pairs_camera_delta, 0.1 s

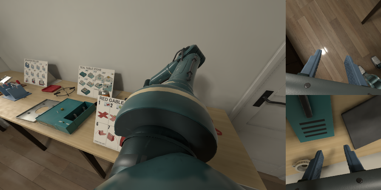R 37 43 811, -1 52 85, -96 -23 13, 44. L -483 505 99, -30 60 74, 87 -15 47, 50. Base. Head -74 35. Camera 587, 0 -81 -58

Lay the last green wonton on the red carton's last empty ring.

R: position x=-44 y=+0 z=+3 rotation rx=+0.2 ry=-6.8 rz=-6.4 | L: position x=+0 y=+0 z=+0 | base forward=+0 left=+0 turn_left=+0.0
